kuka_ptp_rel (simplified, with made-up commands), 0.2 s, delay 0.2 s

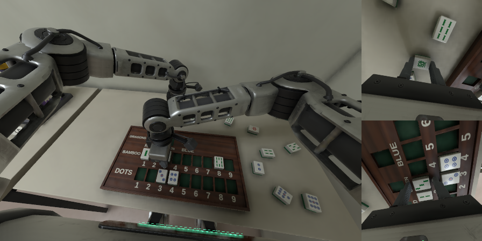R joints 81 1 -98 104 79 -85 17, 291 73 35, 0 0 -100, -100 4 0, 56. L joints 94 12 -115 71 -78 68 -31, 510 52 23, 0 0 -100, -100 -4 0, 39. Torso joints 372. Base. Head 5 50. Camera 117 7 441, 64 5 -77, 9 -100 0

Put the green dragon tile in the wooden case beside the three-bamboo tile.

R: PTP_REL {A1 1.28, A2 0.34, A3 1.59, A4 0.93, A5 1.59, A6 -1.30, A7 0.21}
L: PTP_REL {A1 2.02, A2 0.62, A3 1.01, A4 1.19, A5 0.94, A6 1.84, A7 0.22}
L: GRIP(29.8)
